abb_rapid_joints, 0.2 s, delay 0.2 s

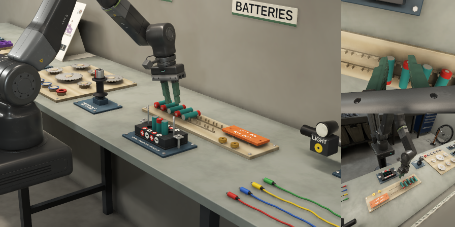R joints -7 46 86 -15 45 3, 602 -34 90, 8 -18 -98, -24 95 -19, 30. Torso joints 503. Camera -532 -1463 693, 58 74 -34, 79 -62 1
MoveAbsJ [-7.5,46.2,86.2,-14.9,45.5,3.4], vmax, fine, tool0;
g_MoveTo 29.8;
Set_torso [503.1];

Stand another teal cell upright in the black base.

MoveAbsJ [-5.6,46.6,91.3,-5.8,23.3,9.7], vmax, fine, tool0;
